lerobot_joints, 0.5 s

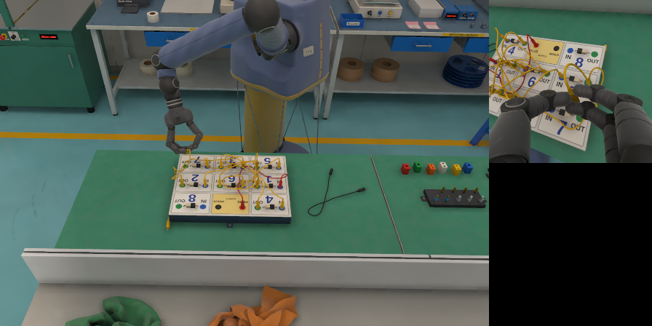R joints -40 142 -105 119 83 3 -127, 212 -872 169, 53 -18 -83, -54 -82 -17, 0, tips 0 -10 159, 15 13 160, -15 2 158. Torso joints 555. Base. Camera 1167 -1550 1194, -50 53 -68, 71 70 2
{"j1.pos": -40.4, "j2.pos": 141.8, "j3.pos": -104.8, "j4.pos": 119.4, "j5.pos": 83.4, "j6.pos": 3.5, "j7.pos": -127.2, "grip.pos": 0, "thumb_x.pos": 0.0, "thumb_y.pos": -10.4, "thumb_z.pos": 158.5, "index_x.pos": 15.2, "index_y.pos": 13.2, "index_z.pos": 160.5, "middle_x.pos": -15.2, "middle_y.pos": 2.5, "middle_z.pos": 157.7, "t1.pos": 554.7, "forward.pos": 0.0, "left.pos": 0.0, "turn_left.pos": 0.0}

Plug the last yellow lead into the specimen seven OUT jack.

{"j1.pos": -28.6, "j2.pos": 134.5, "j3.pos": -100.7, "j4.pos": 120.1, "j5.pos": 76.1, "j6.pos": 0.0, "j7.pos": -134.8, "grip.pos": 0, "thumb_x.pos": 0.0, "thumb_y.pos": 3.0, "thumb_z.pos": 148.0, "index_x.pos": 15.2, "index_y.pos": -6.3, "index_z.pos": 147.0, "middle_x.pos": -15.2, "middle_y.pos": 8.0, "middle_z.pos": 162.0, "t1.pos": 553.7, "forward.pos": 0.1, "left.pos": 0.0, "turn_left.pos": 0.0}
